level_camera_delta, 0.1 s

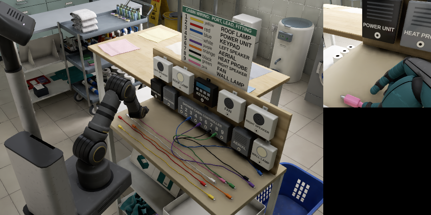R -135 1021 1446, -41 77 49, 76 0 65, 8, tips 12 25 104, 13 54 106, 6 37 62. Base. Camera 1054, 0 56 83, 100 1 0

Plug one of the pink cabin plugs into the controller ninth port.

R489516514500500500499t500500500i500500500m500500500 B500500500
